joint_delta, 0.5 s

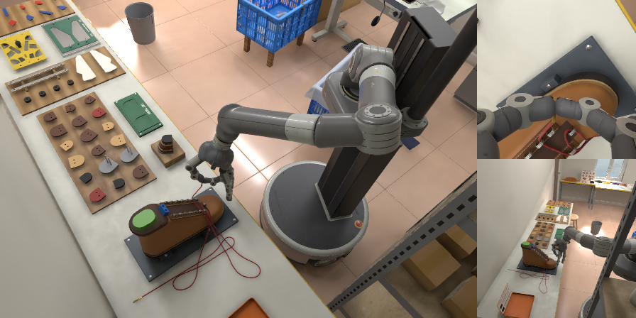R joints -68 72 -73 113 -56 -69 -14, 643 163 110, 37 16 -91, -88 36 -30, 0, tips 0 -13 158, 30 100 173, 0 7 160, -30 101 173. Torso joints 865. Base. Camera 701 771 1128, -16 -55 -82, -98 21 5

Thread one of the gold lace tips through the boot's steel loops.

R477448546514384554943500t500502499i500500500m500496499r500499500
